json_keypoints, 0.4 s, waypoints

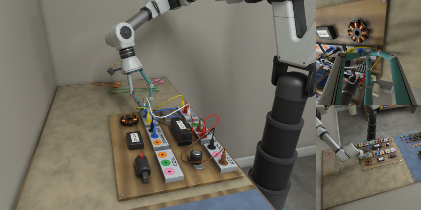R 380 -373 43, -11 33 -94, -78 -61 -13, 6, tips 0 -8 199, 7 5 199, -10 6 199. Base. Camera 785 384 474, -48 -76 -44, -85 53 0
{"arm": {"points": [393.4, -413.1, 155.8, 390.5, -365.0, 45.2, 370.2, -380.9, 41.8], "thumb": [0.0, -8.4, 198.6], "index": [6.6, 4.8, 198.5], "middle": [-9.9, 6.0, 198.9]}, "base": [0.0, 0.0, 0.000]}

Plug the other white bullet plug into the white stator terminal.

{"arm": {"points": [393.0, -413.1, 144.6, 394.2, -361.7, 34.6, 365.3, -384.4, 29.9], "thumb": [0.0, 10.3, 191.8], "index": [-16.1, -9.2, 186.8], "middle": [14.0, -8.1, 187.9]}, "base": [0.1, -0.6, 0.000]}
